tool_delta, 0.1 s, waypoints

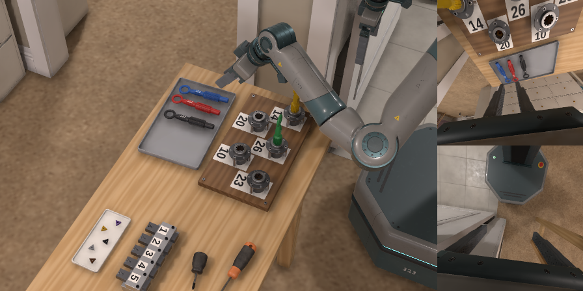R 459 1571 1637, 0 100 0, -43 0 -90, 128. L 19 1408 1343, -47 83 31, -53 2 -85, 30. Camera 2353, 0 78 62, 100 0 0

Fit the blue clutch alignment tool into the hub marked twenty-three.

R500500500500500500500 L483492527498514498500
